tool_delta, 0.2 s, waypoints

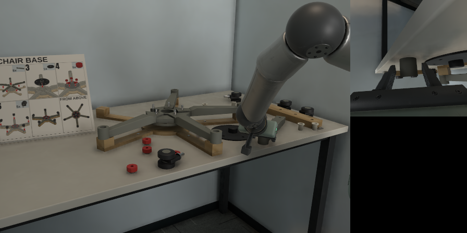R 299 403 1062, 40 57 72, -87 0 48, 56. Camera 427, 0 30 95, 100 -1 0

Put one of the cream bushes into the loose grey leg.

R495500497
